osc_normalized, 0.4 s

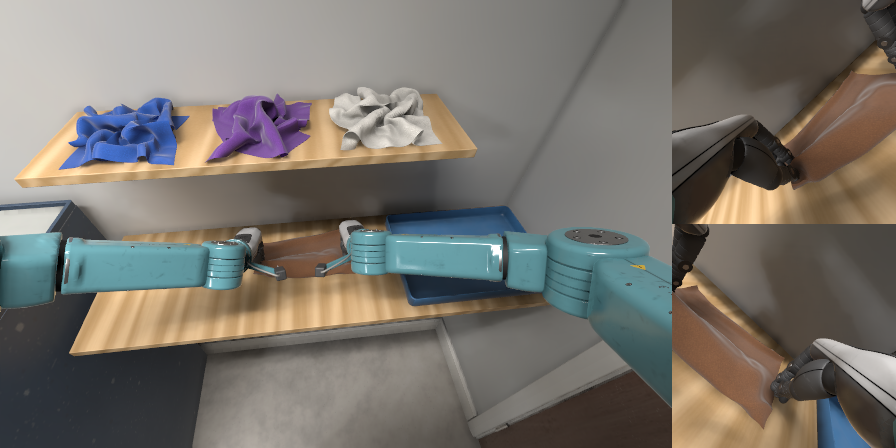R 548 -87 38, 14 0 -99, 99 -1 14, 0, tips 13 48 124, 22 50 126, 3 44 124. L 551 121 39, 14 0 -99, -99 1 -14, 0, tips 16 -36 125, 22 -51 126, 4 -50 126. Base. Camera 124 -9 612, 67 -8 -74, -12 -99 0

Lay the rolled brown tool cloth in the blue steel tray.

[-0.008, 0.000, 0.028, -0.009, -0.045, 0.001, 1.00, -0.021, -0.190, 0.077, 0.018, 0.123, 0.064, -0.009, 0.078, 0.036, -0.008, -0.001, 0.018, -0.011, -0.040, 0.002, 1.00, 0.000, 0.000, 0.000, 0.000, 0.000, 0.000, 0.000, 0.000, 0.000, 0.000, 0.000, 0.000]
